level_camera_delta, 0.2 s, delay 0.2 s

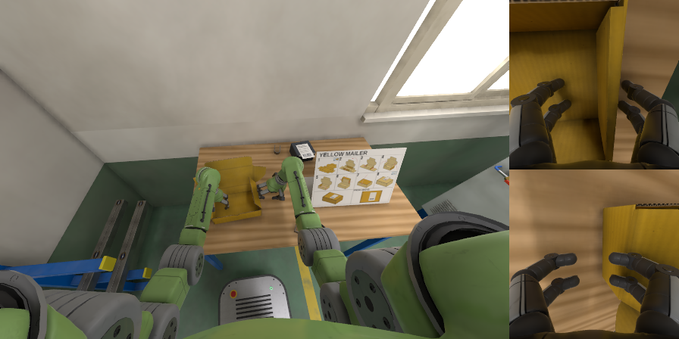R 60 771 419, -37 93 -2, -91 -37 -17, 41, tips 19 -30 130, 18 27 130, -18 30 131, -18 -30 131. L -200 806 381, -6 100 0, -99 -6 -13, 82, tips 18 47 147, 18 -51 146, -18 -44 147, -18 47 147. Base. Head -7 53. Camera 826, 0 80 61, 100 0 0

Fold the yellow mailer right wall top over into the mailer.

R441493490502500494498t500504500i500497501m500495500r500504500 L500515495499499505509t500500500i500491501m500502501r500500500 B500500500
